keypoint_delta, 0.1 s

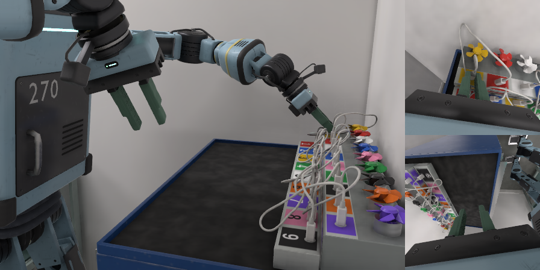R -83 113 569, 32 87 39, -95 27 18, 30. L 343 224 1013, 68 70 -21, -30 -1 -96, 11. Base. Camera 310, 0 24 97, 100 0 0

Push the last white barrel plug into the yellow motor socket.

R500499500501500500501500500 L502498501501502510495502489 B500500500
